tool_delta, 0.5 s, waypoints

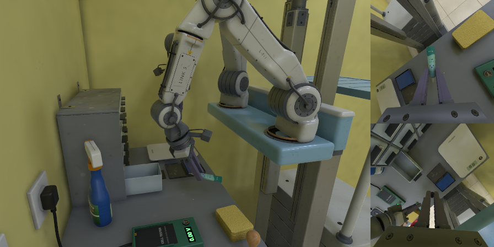R -25 223 758, 0 100 0, 58 0 81, 8. L 47 368 623, 39 88 28, -16 36 -92, 17. Camera 461, 0 31 95, 100 -1 0

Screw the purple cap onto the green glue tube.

R500500500500500462493 L492496461518493548499
